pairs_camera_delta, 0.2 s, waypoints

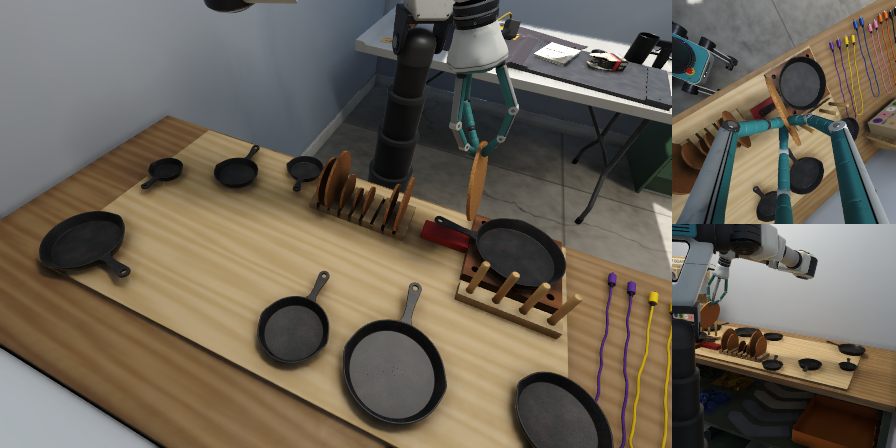R 251 -132 607, 26 75 60, 8 61 -79, 1, tips 0 -4 199, 9 7 200, -5 2 199. Base. Camera 596, 6 -68 -73

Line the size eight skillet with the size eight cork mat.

position x=+53 y=+46 z=+14 rotation rx=-4.0 ry=+6.6 rz=-6.4 grip=+16 thumb thumb_x=+0 thumb_y=+15 thumb_z=-6 index index_x=-23 index_y=-15 index_z=-11 middle middle_x=+20 middle_y=-10 middle_z=-9 | base forward=+0 left=+0 turn_left=+0.0
